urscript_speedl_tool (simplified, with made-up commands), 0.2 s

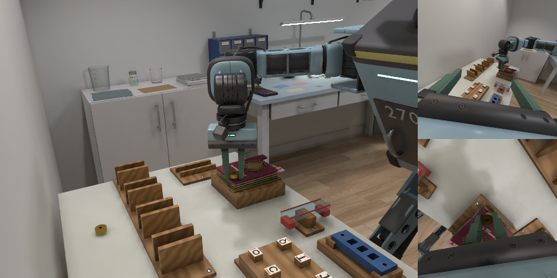R 40 375 767, 1 100 0, -99 1 12, 23. L 322 165 394, -79 13 59, 61 17 77, 110. Base. Camera 451, -2 35 94, 100 6 0

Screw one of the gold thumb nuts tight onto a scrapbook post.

right: speedl(in_tool([0.000, 0.000, 0.000, 0.00, 0.02, 2.10]), a=5)
right: rq_move(255)
left: speedl(in_tool([0.000, 0.000, 0.000, 0.00, 0.00, 0.00]), a=5)
left: rq_move(0)
set_base([0.000, 0.000, 0.00])
